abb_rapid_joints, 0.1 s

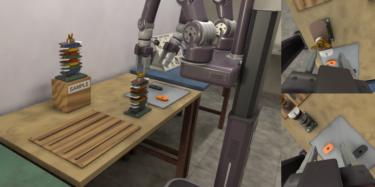R joints 5 15 33 128 -70 -28 10, 358 -120 1005, 27 41 -87, 83 -56 -1, 65. L joints -17 26 12 123 0 18 81, 365 95 1008, 1 0 -100, 90 -44 1, 61. Torso joints 809. Base. Camera -276 1169 1347, 48 -80 -35, -84 -53 7
T_ROB_R: MoveAbsJ [5.3,14.7,32.8,127.9,-69.8,-27.6,10.1], vmax, fine, tool0;
T_ROB_R: g_MoveTo 65.0;
T_ROB_L: MoveAbsJ [-17.0,25.9,12.4,123.1,0.2,17.8,80.5], vmax, fine, tool0;
T_ROB_L: g_MoveTo 61.3;
Set_torso [808.6];
Set_base [0.0,0.0,0.0];

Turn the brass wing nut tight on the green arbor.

T_ROB_R: MoveAbsJ [5.2,14.8,32.7,127.8,-69.8,-27.5,10.2], vmax, fine, tool0;
T_ROB_L: MoveAbsJ [-10.3,26.5,12.3,122.1,-0.6,18.9,83.1], vmax, fine, tool0;
T_ROB_L: g_MoveTo 61.7;
